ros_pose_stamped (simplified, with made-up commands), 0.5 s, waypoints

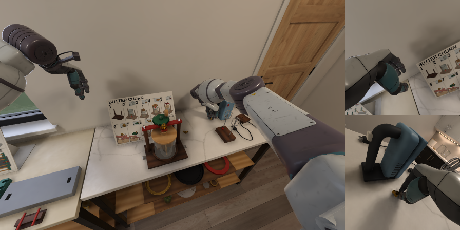R 760 -553 26, -6 -7 -100, -70 -71 9, 0, tips 21 48 153, 26 66 155, 8 54 86. L 773 225 380, 0 0 -100, -100 -3 0, 36, tips 21 -30 153, 34 -86 155, 9 -86 154. Base. Head -18 40. Camera 137 -26 678, 73 -24 -64, -31 -95 0
right_pose: {position: {x: 0.7596, y: -0.5532, z: 0.0262}, orientation: {x: 0.924, y: -0.380, z: -0.016, w: 0.042}}
right_gripper: {position: 0.0000}
right_thumb: {thumb_x: 0.0215, thumb_y: 0.0484, thumb_z: 0.1530}
right_index: {index_x: 0.0262, index_y: 0.0665, index_z: 0.1551}
right_middle: {middle_x: 0.0085, middle_y: 0.0540, middle_z: 0.0862}
left_pose: {position: {x: 0.7728, y: 0.2246, z: 0.3804}, orientation: {x: 0.718, y: -0.697, z: -0.001, w: 0.000}}
left_gripper: {position: 0.0360}
left_thumb: {thumb_x: 0.0210, thumb_y: -0.0300, thumb_z: 0.1530}
left_index: {index_x: 0.0336, index_y: -0.0863, index_z: 0.1547}
left_middle: {middle_x: 0.0094, middle_y: -0.0865, middle_z: 0.1545}
base: {forward: 0.0000, left: 0.0000, turn_left: 0.000}
head: {pan: -0.311, tilt: 0.691}

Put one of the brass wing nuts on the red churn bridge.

right_pose: {position: {x: 0.7594, y: -0.5520, z: 0.0388}, orientation: {x: 0.924, y: -0.380, z: -0.016, w: 0.042}}
right_gripper: {position: 0.0005}
right_thumb: {thumb_x: 0.0236, thumb_y: 0.0645, thumb_z: 0.1473}
right_index: {index_x: 0.0280, index_y: 0.0507, index_z: 0.1491}
right_middle: {middle_x: 0.0085, middle_y: 0.0539, middle_z: 0.0803}
left_pose: {position: {x: 0.7727, y: 0.2241, z: 0.3802}, orientation: {x: 0.718, y: -0.697, z: -0.001, w: 0.000}}
left_gripper: {position: 0.0359}
left_thumb: {thumb_x: 0.0211, thumb_y: -0.0308, thumb_z: 0.1531}
left_index: {index_x: 0.0335, index_y: -0.0864, index_z: 0.1547}
left_middle: {middle_x: 0.0094, middle_y: -0.0864, middle_z: 0.1545}
base: {forward: 0.0000, left: 0.0001, turn_left: 0.000}
head: {pan: -0.309, tilt: 0.691}
